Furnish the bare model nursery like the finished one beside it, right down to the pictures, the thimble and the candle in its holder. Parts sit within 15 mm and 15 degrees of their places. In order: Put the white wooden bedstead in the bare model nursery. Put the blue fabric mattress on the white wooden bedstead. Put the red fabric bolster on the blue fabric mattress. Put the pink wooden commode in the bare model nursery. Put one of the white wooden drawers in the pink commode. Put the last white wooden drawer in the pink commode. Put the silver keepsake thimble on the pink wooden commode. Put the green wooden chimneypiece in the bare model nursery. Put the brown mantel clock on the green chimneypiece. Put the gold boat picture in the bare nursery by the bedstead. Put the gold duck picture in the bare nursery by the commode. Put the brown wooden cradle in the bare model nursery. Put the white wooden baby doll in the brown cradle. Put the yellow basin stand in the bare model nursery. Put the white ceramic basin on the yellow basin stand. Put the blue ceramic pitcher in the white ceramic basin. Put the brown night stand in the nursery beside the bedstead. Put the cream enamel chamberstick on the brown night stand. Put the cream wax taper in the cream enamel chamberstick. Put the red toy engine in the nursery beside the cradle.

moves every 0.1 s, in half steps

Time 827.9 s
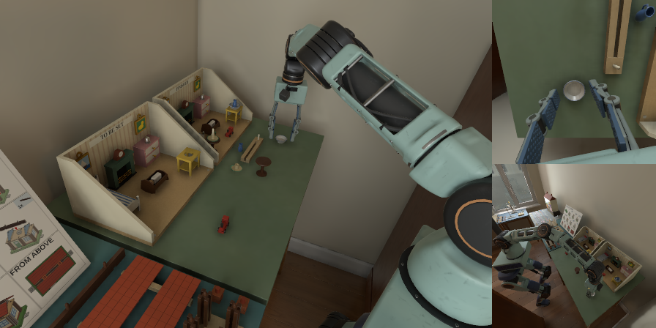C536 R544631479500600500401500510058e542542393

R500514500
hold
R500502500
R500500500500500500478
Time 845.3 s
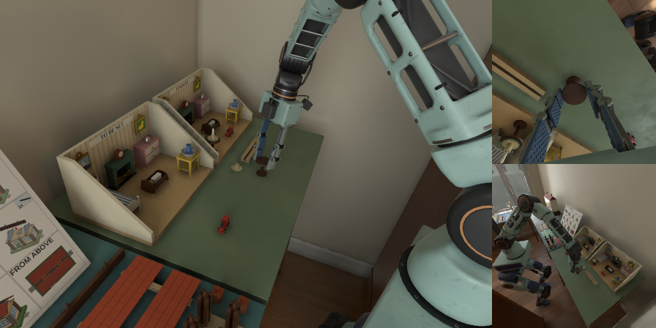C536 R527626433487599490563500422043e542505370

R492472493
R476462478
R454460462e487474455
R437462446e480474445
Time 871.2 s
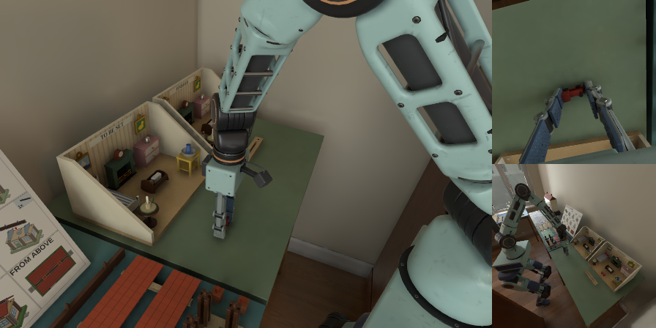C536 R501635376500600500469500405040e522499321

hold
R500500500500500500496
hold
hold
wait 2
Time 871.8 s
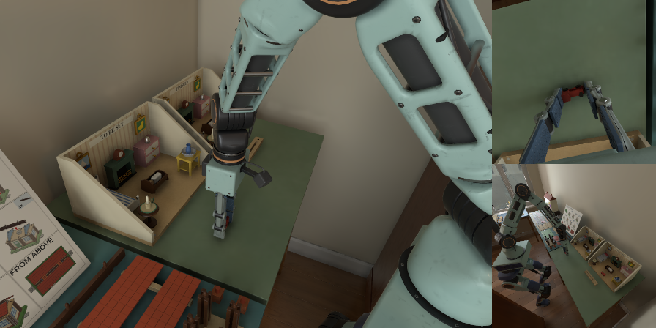C536 R501635376500600500469500405040e522499321

R500490500
R496476502
R486460512e507492483
R471450523500502500500
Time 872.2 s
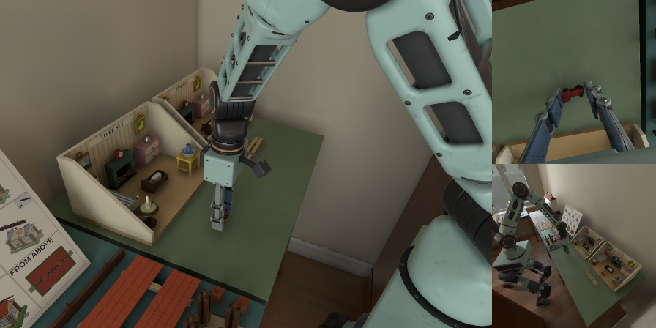C536 R499628378500600500469500405040e523498320

R453450537499504498500
R440454550500504500500
R432464556500504500500
R431474559500504500500
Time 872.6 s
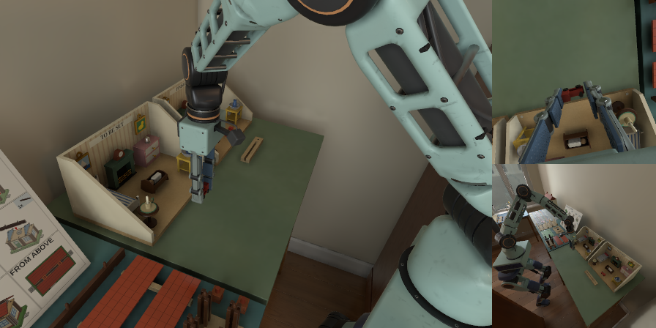C536 R486619388501600500466500406040e520501322

R428490558501504502500e464546531
R432504556501504502500
R447520542
R465532529501502502500
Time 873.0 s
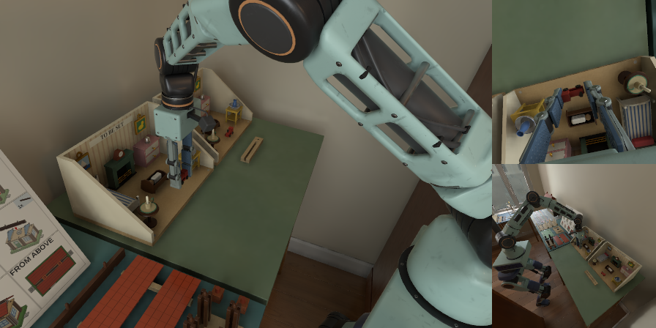C536 R473621399501600500464500407040e512512330

R480530514
R492522506
R498510501
hold
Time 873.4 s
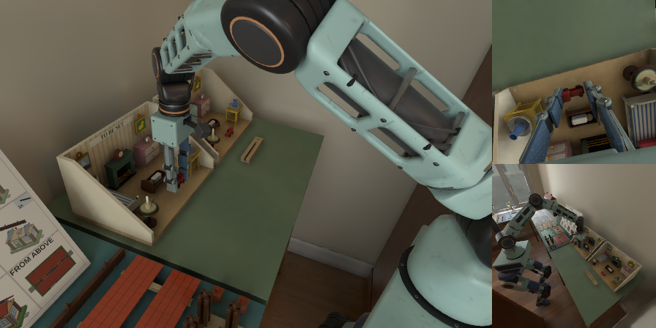C536 R471625401501600500464500407040e510516333

hold
R500500500
hold
R500502500
R500506500501500502500
R500514500
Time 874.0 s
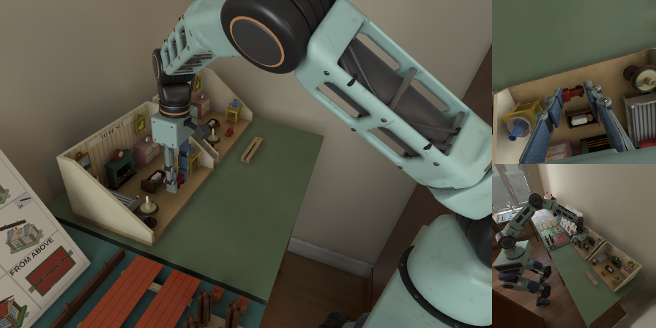C536 R471626401500600501464500407040e510516333

R500522500
R501524502501502502500
R501520502
R502516499
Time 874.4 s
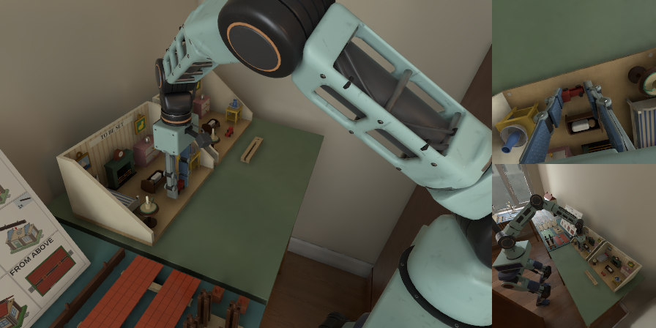C536 R471630401499600501463500407040e510517333

R499514498
R500508500500500500512
hold
hold
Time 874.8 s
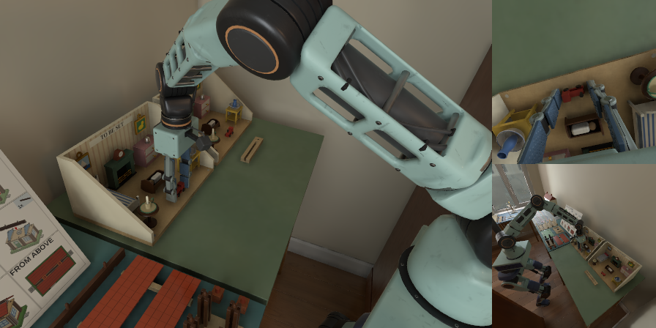C536 R471632401499600501463501407050e509518334

hold
hold
R500500500
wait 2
R500490500e500498496
R500476500e503492492
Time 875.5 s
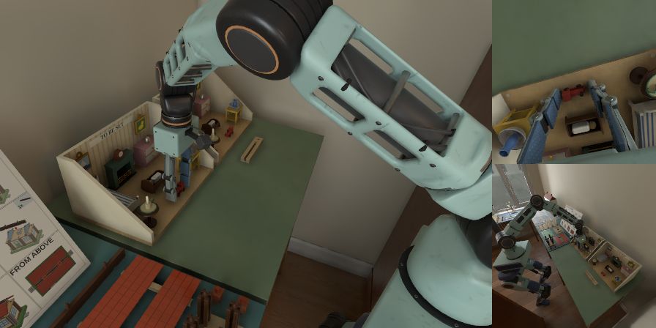C536 R471630401499600501463500407052e509518333

R502466499e507484492
R507460496e512478492
R519456493e518468487
R531454487499500503500e526456480
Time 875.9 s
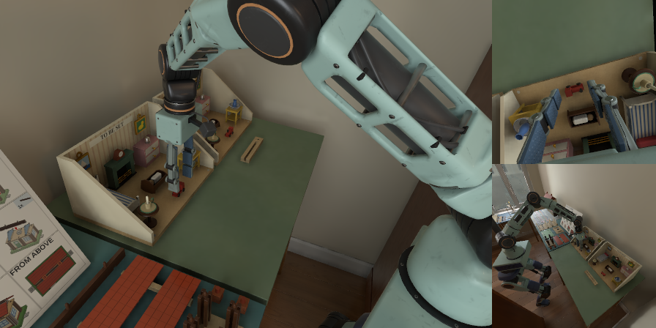C536 R474621400499600501463500407052e512513331

R538444481504498512500
R538434477509498522540
R531434473512500530540
R523442471512500530540
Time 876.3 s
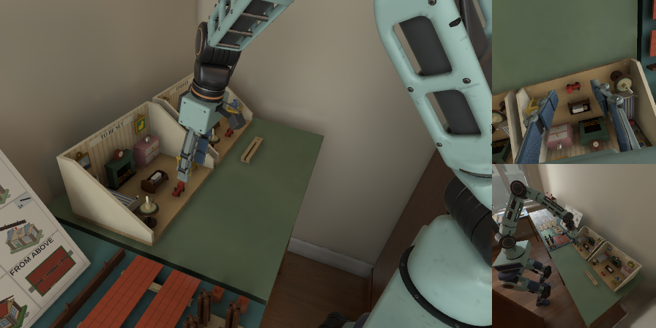C536 R481608394480598508463500407070e527495324

R523462466512500528540
R529482463508500525540
R535500467506498521540
R537512475507498519534
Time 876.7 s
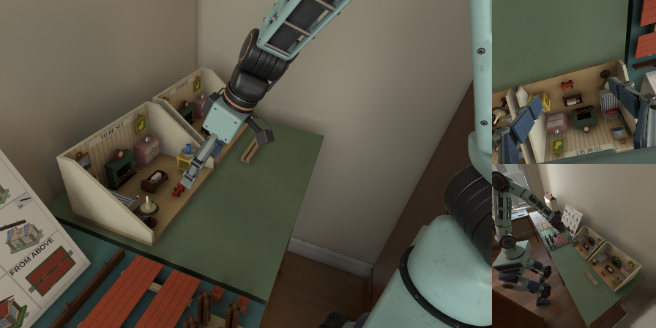C536 R488605387462592514464500407125e546481323

R530516483505500511500
R520512490502500504500
R507508496
hold
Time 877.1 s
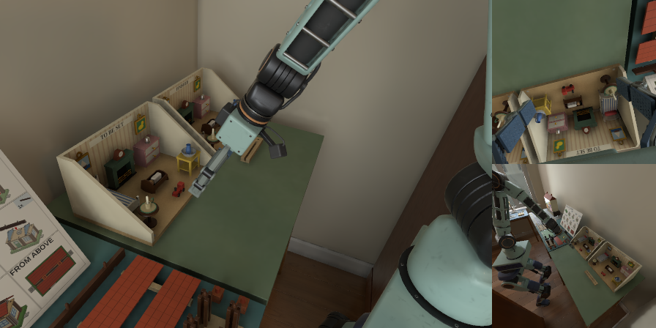C536 R492607385459590516464500407138e553479325

R500500500
hold
hold
hold
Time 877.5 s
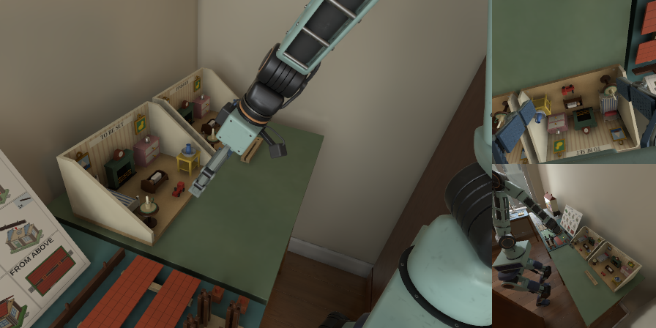C536 R492607385459590516464500407138e553479325

hold
hold
hold
hold
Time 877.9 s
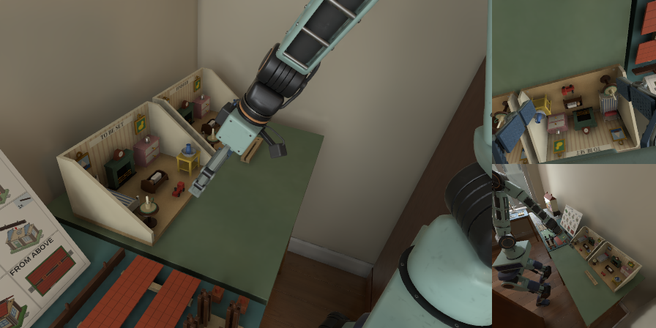C536 R492607385459590516464500407138e552479325

done
